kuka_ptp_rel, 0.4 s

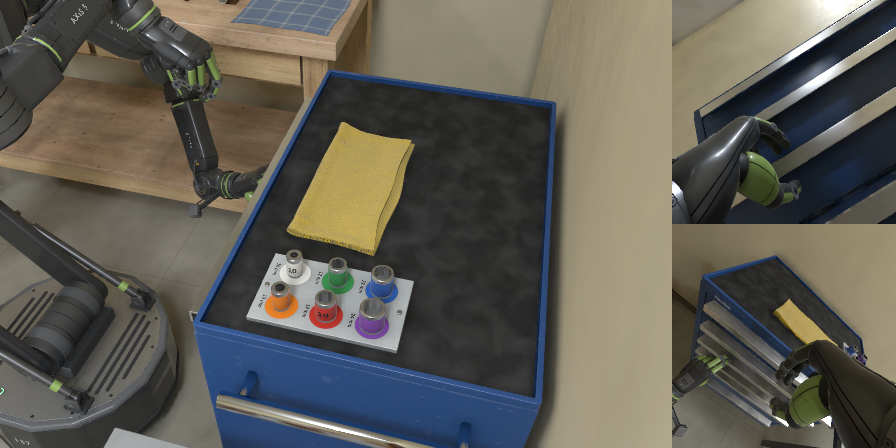R joints 104 10 -81 98 68 -93 80, 471 59 1063, 0 0 -100, 99 10 0, 23, tips 15 28 124, 23 66 125, 6 65 125, -10 40 65, -21 39 59. L joints 44 29 -106 59 -80 -76 156, 580 171 727, 93 -20 -31, -30 8 -95, 44, tips 15 -18 124, 24 -77 125, 6 -78 125, -10 -40 66, -22 -40 60. Torso joints 373. Base. Camera 961 -797 1674, -19 69 -70, 96 27 0

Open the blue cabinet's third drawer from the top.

R: PTP_REL {A1 -0.04, A2 -0.03, A3 -0.03, A4 -0.15, A5 -0.02, A6 0.07, A7 -0.11}
R: GRIP(23.0)
L: PTP_REL {A1 1.36, A2 -2.49, A3 0.56, A4 -5.81, A5 -0.44, A6 2.70, A7 3.76}
L: GRIP(29.3)
L: SET_thumb({thumb_x 0.1, thumb_y -5.5, thumb_z 0.0})
L: SET_index({index_x 0.0, index_y 6.8, index_z 0.0})
L: SET_middle({middle_x 0.0, middle_y 5.7, middle_z 0.2})
SET_base({forward -0.3, left 0.2, turn_left 0.03})
